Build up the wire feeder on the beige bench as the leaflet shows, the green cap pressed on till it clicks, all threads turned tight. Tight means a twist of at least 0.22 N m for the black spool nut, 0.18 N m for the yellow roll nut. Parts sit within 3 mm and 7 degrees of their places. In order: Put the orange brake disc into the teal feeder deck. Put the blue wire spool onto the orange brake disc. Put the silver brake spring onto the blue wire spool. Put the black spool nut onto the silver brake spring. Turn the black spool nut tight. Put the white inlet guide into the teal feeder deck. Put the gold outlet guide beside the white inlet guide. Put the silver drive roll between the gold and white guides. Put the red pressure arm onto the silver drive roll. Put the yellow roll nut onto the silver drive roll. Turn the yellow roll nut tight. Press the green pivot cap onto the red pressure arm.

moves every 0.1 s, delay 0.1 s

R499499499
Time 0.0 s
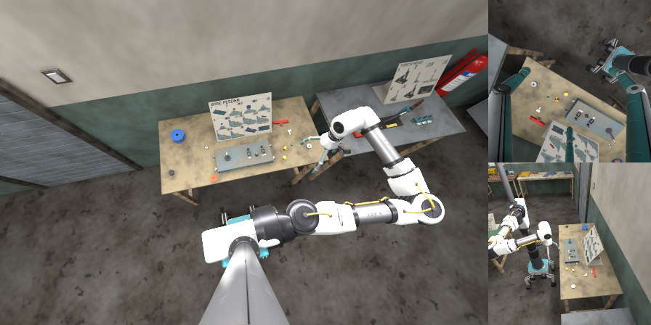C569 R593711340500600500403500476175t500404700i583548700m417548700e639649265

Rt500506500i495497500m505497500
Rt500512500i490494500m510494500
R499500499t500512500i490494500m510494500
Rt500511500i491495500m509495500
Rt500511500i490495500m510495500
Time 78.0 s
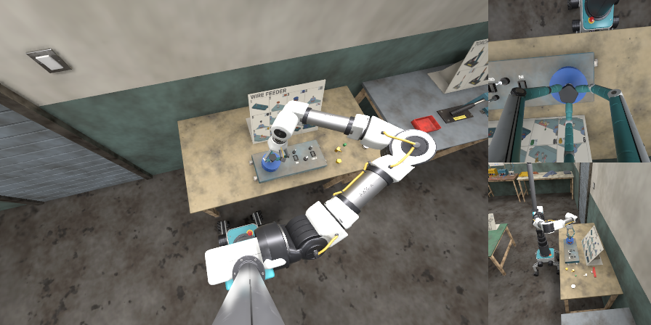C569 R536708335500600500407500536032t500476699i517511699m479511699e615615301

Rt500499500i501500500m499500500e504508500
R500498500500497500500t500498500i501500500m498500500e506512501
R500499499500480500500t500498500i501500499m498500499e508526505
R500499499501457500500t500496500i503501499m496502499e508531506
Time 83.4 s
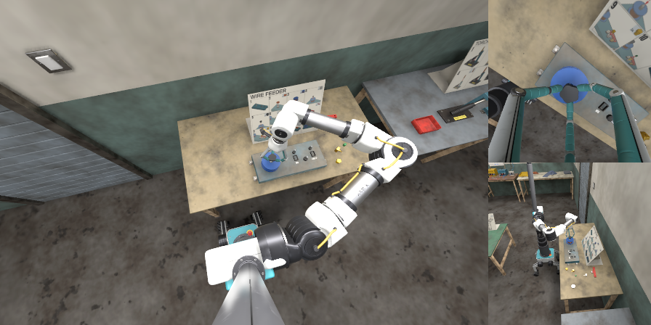C569 R536708335500600500598500518033t500477698i520511699m481512699e618631305

R499498498500571500500t500519494m524483490e501497497
R499498499500571500500t500521493i472484488m525482489
R499498499500571500500
R498498499500572500500e502497497
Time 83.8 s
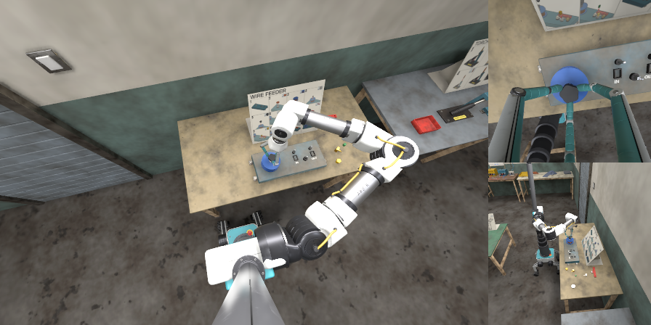C569 R536708336500600500580500439033t500477698i520511699m481512699e618630304

R499498498500572500500
R499498498500572500500
R499498499500571500500e501497497
R499498499500571500500
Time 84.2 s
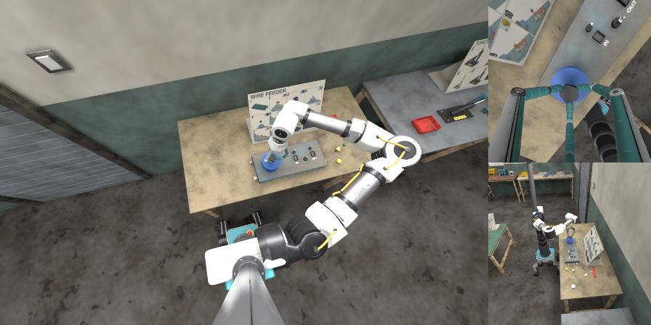C569 R536708335500600500508500400033t500477698i520511699m481511699e618628304

R498498499500571499500
R499498499500571499500e501497498
R499498499500571500500
R499498499501571500500e502496496
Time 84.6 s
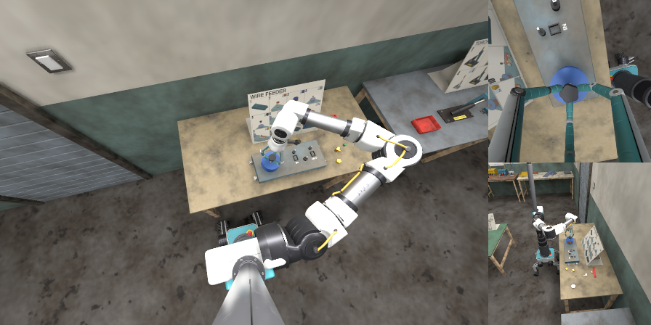C569 R536708335500600500432500427033t500477698i520512699m481511699e618626304

R499498498501571500500
R499498499500568500500e500495497
R499498499500553500500
R499498499500536500500t500519494i474485489m524483490
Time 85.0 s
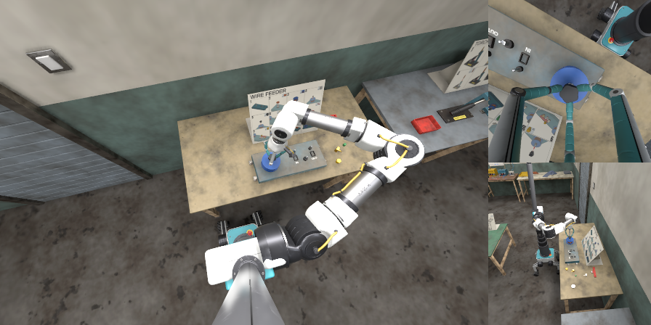C569 R536708336500600500400500499033t500477698i520511699m480511699e617625303

R499498499500522500500
R499498498500516500500
R497498498500514500500e496484496
R498498498500513500500e490462490
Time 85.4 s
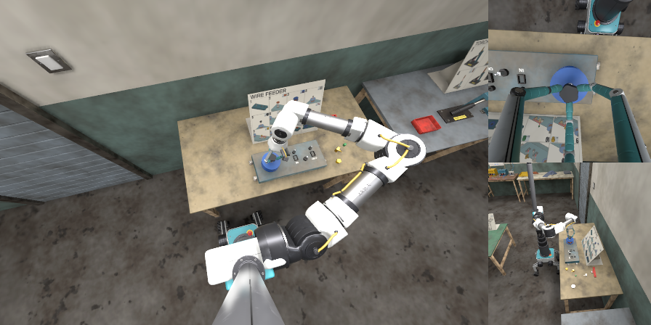C569 R535708335500600500404500527033t500476698i519511699m480511699e617623303

R499498499500509499500i476485490m524484490e490462490
hold
R500498499500502500500m525485490
Rt500520494i476485490
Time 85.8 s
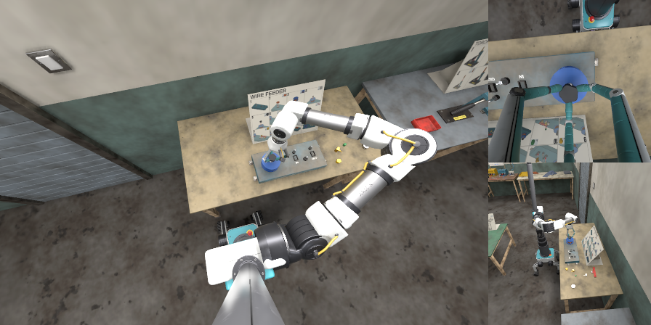C569 R535708335500600500407500537033t500476698i519511699m480510699e614613301

hold
Ri476484490
hold
hold
R500497498
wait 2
Rt500514497i483488494m517489494
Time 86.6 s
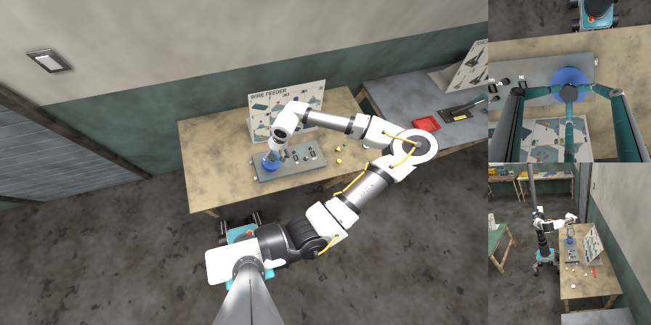C569 R536708335500600500407500537033t500476698i519511699m480511699e615613300

Rt500504499i495497498m505497498e504507500
R500497498500499500500t500499500i501500500m499500500
R499497499500495500500t500499500i501500500m499500500e506514502
R499497499500475500500t500498500i501500500m499500500e509529506
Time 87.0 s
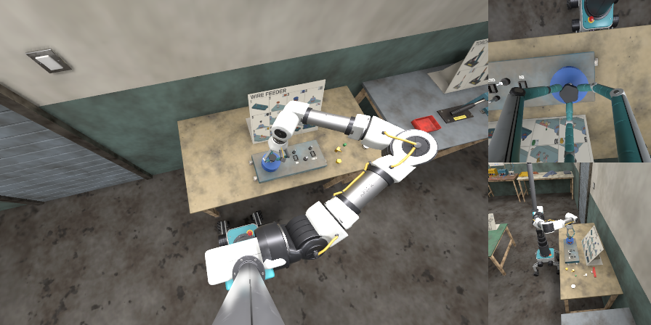C569 R536707335500600500406500535037t500474699i521513699m478512699e615615301

R499498499500454500500t500498500i502500500m499501500e511541509
R500499499500437500500t500497500i502501500m498502500
R500500499500430500500
R499499499501427500500t500499500i503502500m497502500
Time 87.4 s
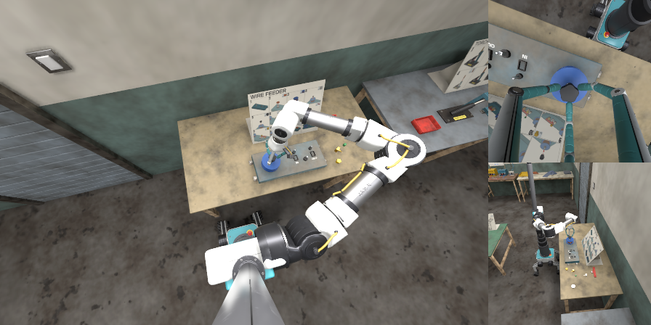C569 R536707336500600500403500474042t500471699i523513699m476513699e618626303

R499499498501426500500t500499500
R499499499501426500500t500499501e503507499
R500499498500426499500i501501500
R499499499500426499500
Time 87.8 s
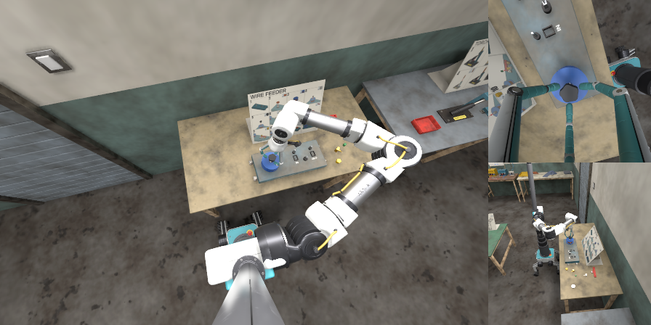C569 R536708336500600500448500415047t500470699i526515699m474515699e618628304

R499499499500426500500e501506500
R499499499500426500500
R499498499500426500500
R499498498500426500500m500501500e503506499
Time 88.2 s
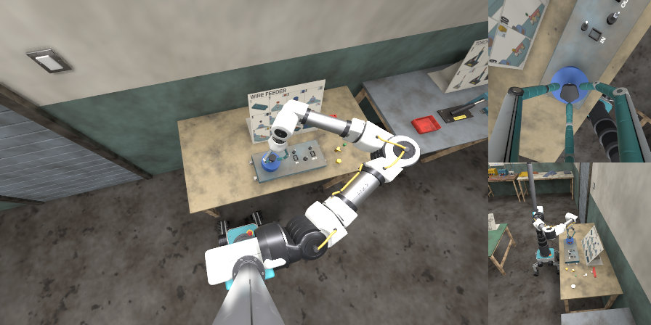C569 R536708336500600500541500409047t500470700i526515699m474515699e618630305

R499499499500426500500
R499499499500426500500
R499499498500426500500e505507498
R499499499500426500500
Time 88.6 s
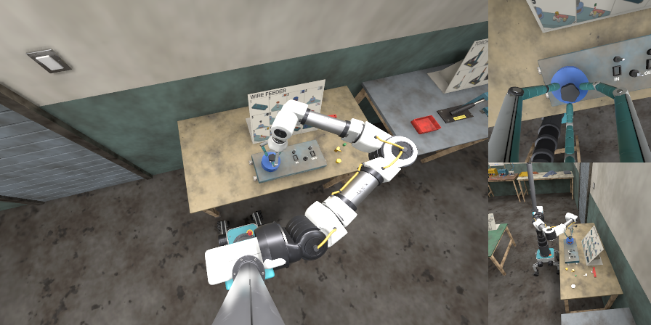C569 R536708336500600500596500473047t500470700i526515699m474515699e618632305

R500498499500426500500e504504497
R500498499500426500500
R499499499500426500500
R499499498500426500500e503505498
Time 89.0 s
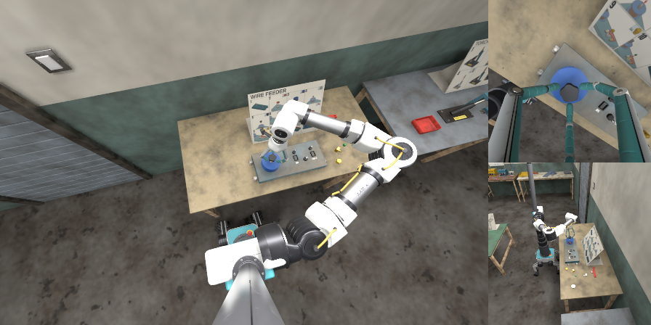C569 R536707335500600500583500556047t500470700i526515699m474515699e619632305

R499499498500426500500
R499498499500426500500
R499499499500426500500e501504499
R499499499500426500500
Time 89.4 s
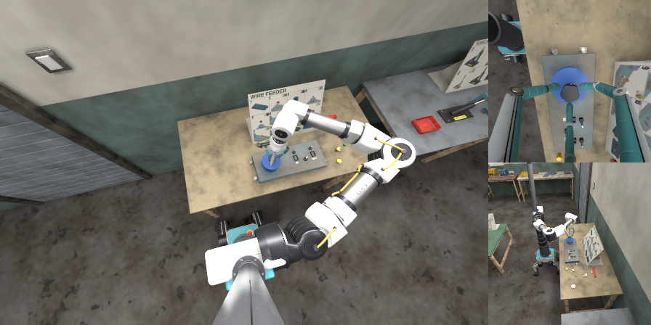C569 R536707335500600500511500599047t500470700i526515699m474515699e619634305

R499499499500426500500
R499499498500426500500
R499499499500430500500e502505499
R499499499500450500500
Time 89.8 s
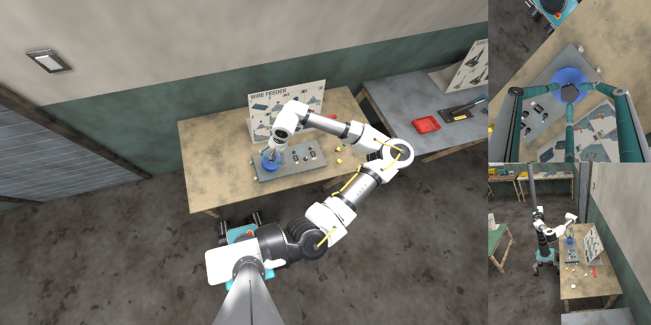C569 R536707335500600500440500580047t500470700i526515699m474515699e619635305

hold
R499499498500491499500
hold
hold
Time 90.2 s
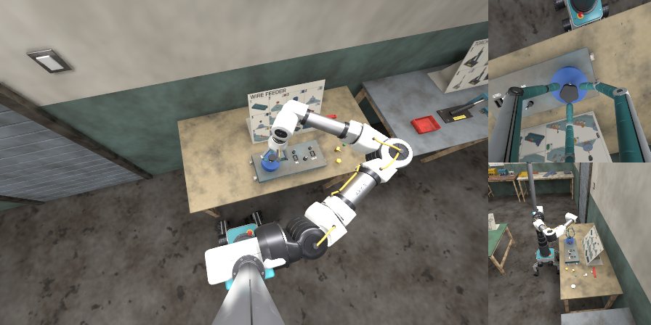C569 R535708336500600500417500556047t500470700i526515699m474515699e619636306

hold
hold
hold
R499499499
R499500499
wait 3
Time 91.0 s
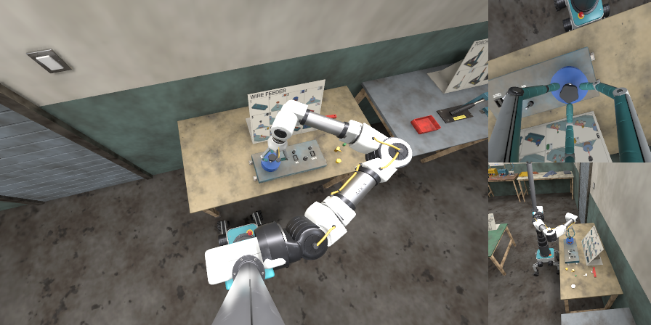C569 R535708336500600500417500556047t500470700i526515699m474515699e619636306

Rt500503500i498499500m502498500
Rt500505500i496498500m504497500
R499498499500501500500t500505500i496498500
R499498499500505500500t500505500i496498500m504498500
R499498499500524500500t500501500i496497500m504498500
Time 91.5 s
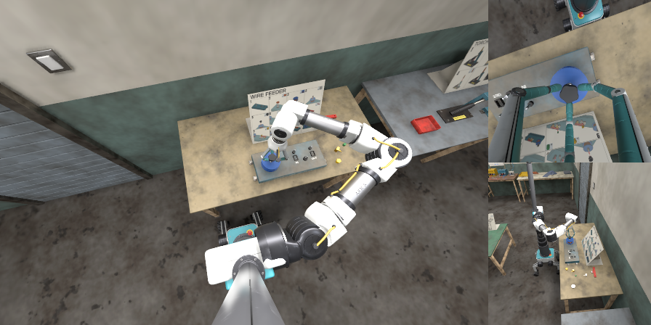C569 R535708336500600500418500557038t500475700i522513699m477513700e619636306

R499499499500545500500m501500500e503500497
R499499498500561500500t500502499i499500500m501499499
R499499498500568500500t500514496i486494496m514489495e503497496
R499499499501570500500t500524492i471486489m529481488
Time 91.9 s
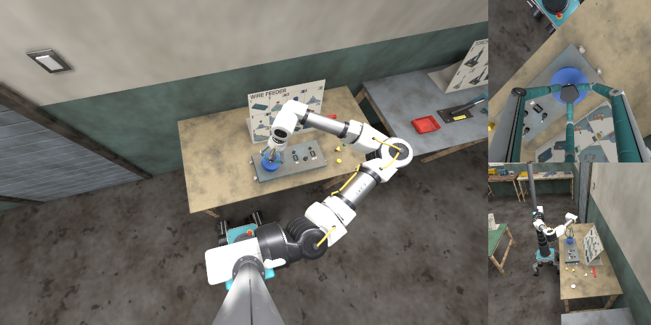C569 R536708335500600500465500594035t500477699i521511700m479513699e619635306

R499499499501571500500t500523492i470485488m529481488
R499498499501571500500t500521493m528482489e501497497
R500498499500571500500t500521493m529482488
R500498499500571500500i470486488
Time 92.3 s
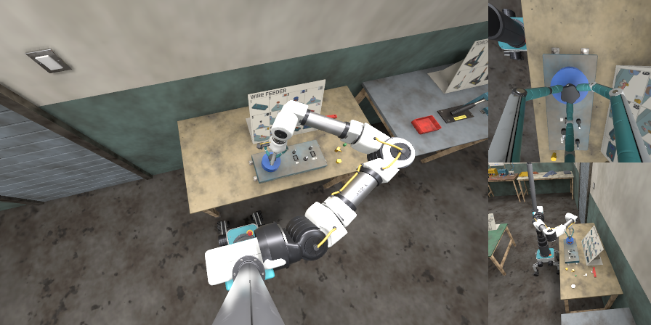C569 R536708335500600500545500589033t500478698i520511699m479512699e619633305

R500498499500571500500t500523492i467485486m531481486e502498497
R500498499500571500500t500526491i463483484m535479484
R500498498500571500500t500528490i460482482m537477483
R500498498500571500500e502498497
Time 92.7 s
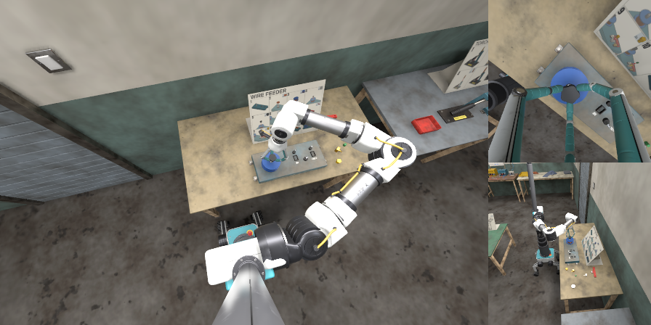C569 R536708335500600500596500527032t500479698i520511699m480512699e619632305

R500498498500572500500
R500498497500572500500e500495497
R499498497500571500500
R499498497500571500500
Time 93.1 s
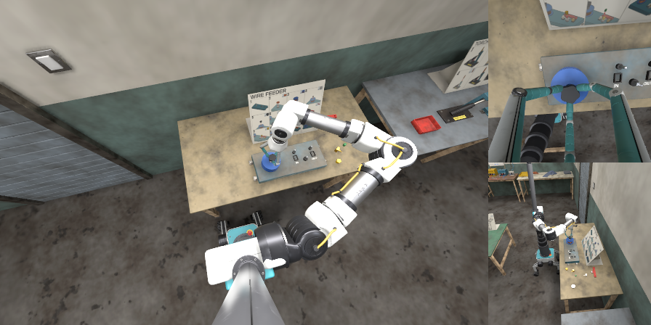C569 R536708336500600500584500446032t500479698i520511699m480512699e619631305

R499498497500571500500i459483481e501496497
R499498497500571500500
R498498497500571500500
R498498497500571500500m538478482
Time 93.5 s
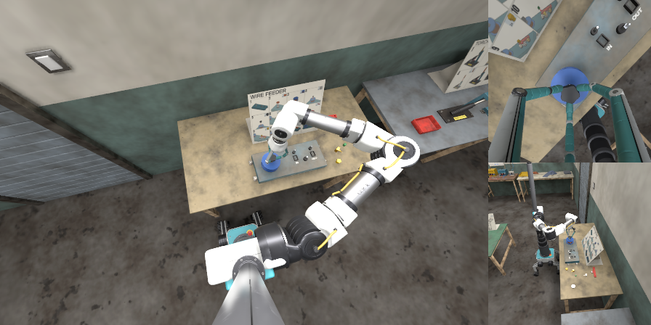C569 R536708336500600500517500401032t500479698i520511699m479512699e618629304

R498498497500571500500e501498498
R498498497500571500500
R497498497500571500500e502496497
R497498498500572500500
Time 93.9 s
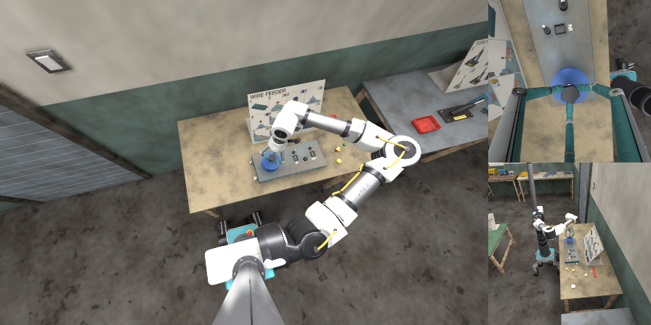C569 R536708335500600500439500421032t500478698i520511699m479512699e618628304

R497498498500572500500i459484481m539479482e502496497
R497498498500571500500
R497498499500568500500e501495497
R497498499500552500500
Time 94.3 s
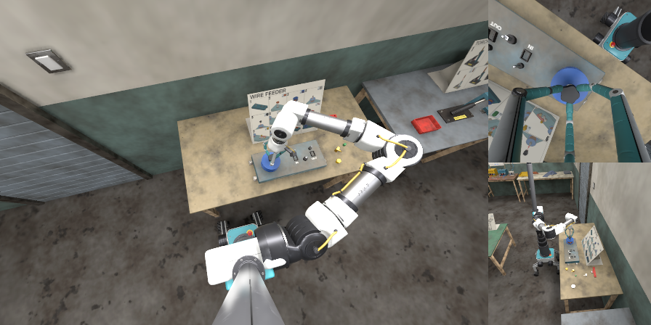C569 R535708335500600500400500492032t500478698i519511699m479512699e617626304

R497498499500534500500m539480482
R498498499501521500500
R498498499500515500500
R496498499500513501500e498484494
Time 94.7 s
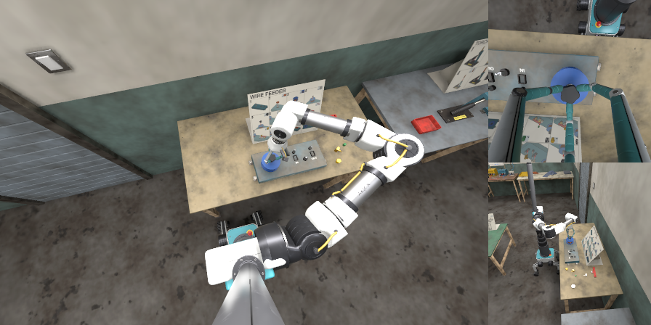C569 R535708335501600500403501526032t500479698i519511699m479512699e617625304

R497498499500511501500e493465489
R498498500501508500500
hold
R498498500500501500500
